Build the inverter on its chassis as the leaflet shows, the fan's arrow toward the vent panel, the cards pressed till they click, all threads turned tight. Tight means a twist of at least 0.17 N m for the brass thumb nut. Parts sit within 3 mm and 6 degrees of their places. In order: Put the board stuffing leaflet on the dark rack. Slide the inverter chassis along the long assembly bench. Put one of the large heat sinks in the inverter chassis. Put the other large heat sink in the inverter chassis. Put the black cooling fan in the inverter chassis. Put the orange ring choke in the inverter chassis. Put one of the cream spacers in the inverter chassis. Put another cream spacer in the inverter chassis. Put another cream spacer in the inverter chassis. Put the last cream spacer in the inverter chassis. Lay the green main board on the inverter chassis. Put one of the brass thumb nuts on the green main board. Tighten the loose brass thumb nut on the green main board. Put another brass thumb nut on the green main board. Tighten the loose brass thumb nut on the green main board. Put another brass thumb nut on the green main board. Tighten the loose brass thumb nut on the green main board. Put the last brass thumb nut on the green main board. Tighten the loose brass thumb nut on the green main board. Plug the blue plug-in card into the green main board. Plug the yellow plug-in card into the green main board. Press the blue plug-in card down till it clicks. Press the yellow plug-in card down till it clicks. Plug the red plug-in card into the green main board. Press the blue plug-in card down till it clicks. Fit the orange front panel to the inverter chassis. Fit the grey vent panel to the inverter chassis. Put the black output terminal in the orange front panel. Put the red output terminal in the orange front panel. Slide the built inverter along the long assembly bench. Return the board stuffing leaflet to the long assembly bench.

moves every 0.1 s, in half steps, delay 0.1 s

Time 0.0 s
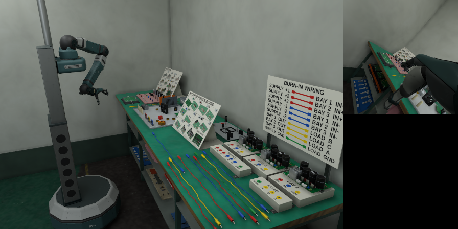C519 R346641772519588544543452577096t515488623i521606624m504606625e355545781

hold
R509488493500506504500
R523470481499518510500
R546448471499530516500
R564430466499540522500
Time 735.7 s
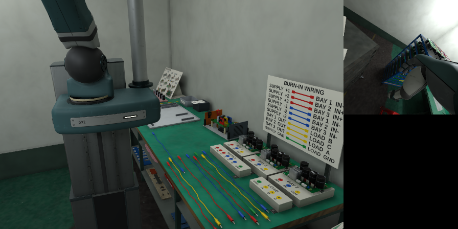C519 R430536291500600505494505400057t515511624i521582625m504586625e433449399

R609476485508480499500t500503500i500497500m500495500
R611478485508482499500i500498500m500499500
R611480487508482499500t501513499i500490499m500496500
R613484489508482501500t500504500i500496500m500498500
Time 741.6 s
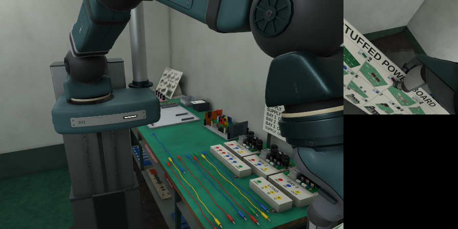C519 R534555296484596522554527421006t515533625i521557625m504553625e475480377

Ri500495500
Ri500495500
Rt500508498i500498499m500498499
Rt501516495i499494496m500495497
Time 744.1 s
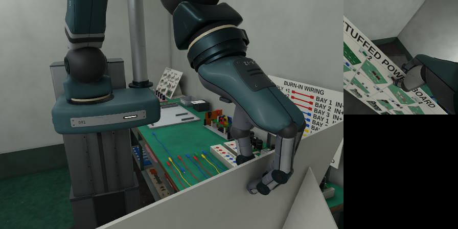C519 R521539315496600503556504418000t517538624i524550624m508550625e458450403

R485450519
R487456517
R491468511t504523490m501491495
R496482506
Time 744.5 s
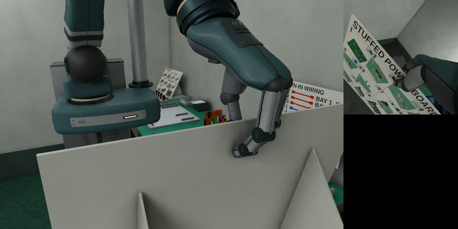C519 R518531318497600502556504418000t516538624i520551624m503548624e456447407

R498494502500500500500i500486493m502494497
hold
Rt502522491i500485493
hold
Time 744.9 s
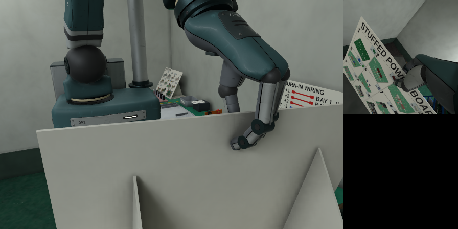C519 R518530319497600503556504418000t517538623i519552624m505548624e455447409

R500498500
hold
Rt500521491i503484493m500492496 B497500500
B491500500
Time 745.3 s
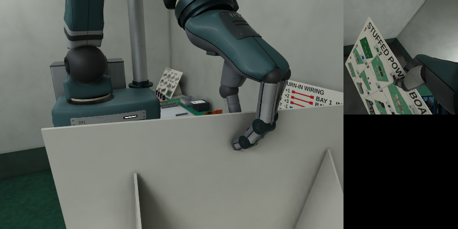C519 R518530319497600503556504418000t517539623i517552624m505548624e455447409

B484500500
B477500500
B470500500
B463500500
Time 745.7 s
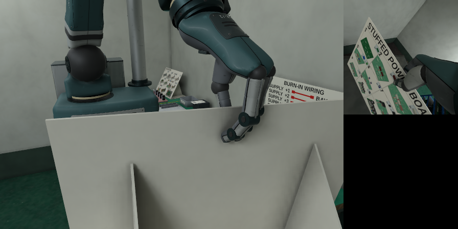C519 R516530326496600503556504418000t517539623i517552624m504548625e453447414

Rt499521491i503483492m501494496 B458500500
B452500500
B447500500
B442500500
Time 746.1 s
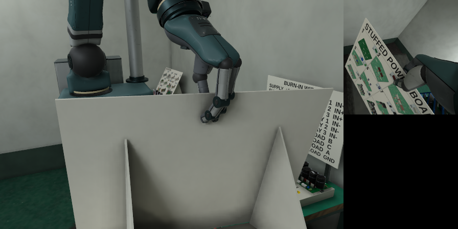C519 R511530343497600503556504418000t517539624i518552625m504548625e448447431

Rt498521491i501484493 B438500501
B435500501
B431500500
B429500500
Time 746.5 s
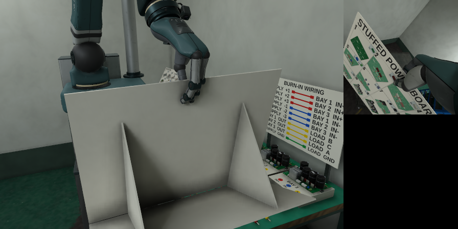C519 R504530369497600503557504418000t516539624i519551625m504549625e441447456

B427500500
B426500500
B424500500
Rt497521491i501484492m501492496 B424500500
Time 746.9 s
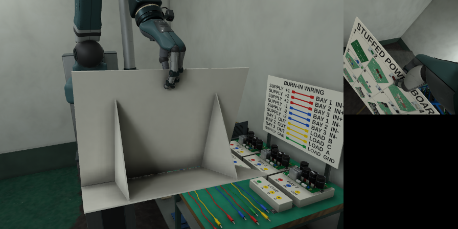C519 R495530399497600503557504418000t516539624i518552625m504549625e433447485

B425500500
B427500500
Rt497522490i499487493m499491494 B429500500
Ri499489494 B432500500
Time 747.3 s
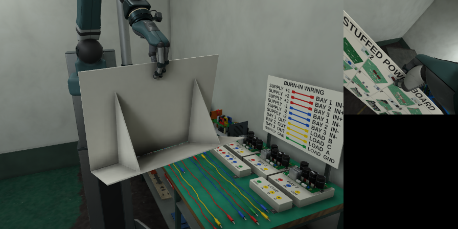C519 R487530430497600502557504418000t516538624i521550624m506550626e424447516

B435500500
Ri501487494m503491495 B438500500
B442500500
Rt499521491i498488495m503492496 B447500501
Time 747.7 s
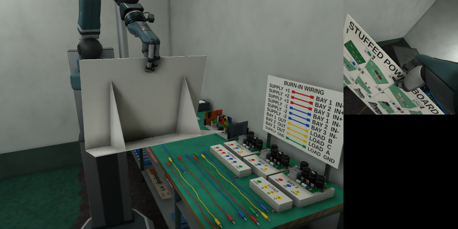C519 R478530459497600502557504418000t514538624i526550624m503550625e415447548

Ri495493497m502491495 B453500501
Rt501522490i495496498m501488493 B458500500
Rt503522491i497494497m501486492 B464500500
Rt504522491i498491496m501484492 B471500500
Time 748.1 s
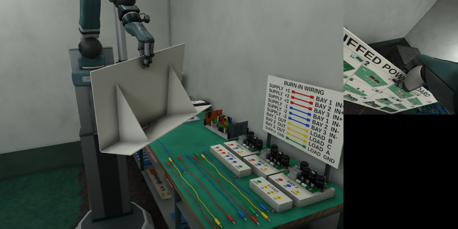C519 R474530475497600502557504418000t511539623i521550624m502553626e411447563

Rt505522491i499488495m504486493 B478500500
Ri499486493m503489494 B484500500
B490500500
Ri496486493m499490494
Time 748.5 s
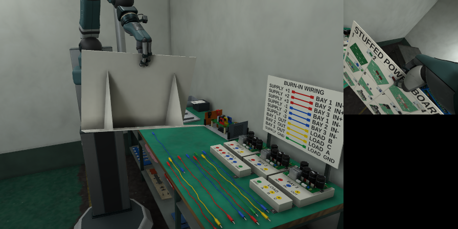C519 R471530483497600502557504418000t515538624i525552625m504549625e408447572

Ri494490496m502491495
Ri495493497m504488493
hold
Rt505523491i498488495
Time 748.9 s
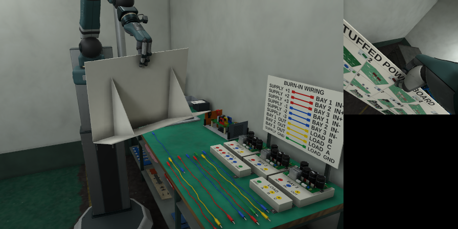C519 R472530483497600503557504418000t513538623i521551625m501550626e408447573

Ri498486494
Ri499484492m503489494
hold
Ri502482492
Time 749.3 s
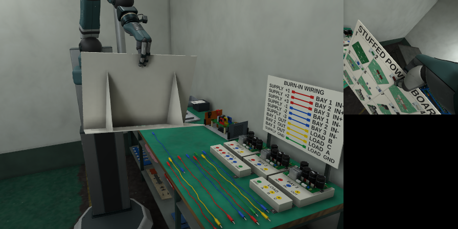C519 R471530483497600503557504418000t515539624i517552625m502548625e408447573

hold
R500498502
R515498515500496500500t500523490i499485492m503492495
R534500532500490502500i498487493
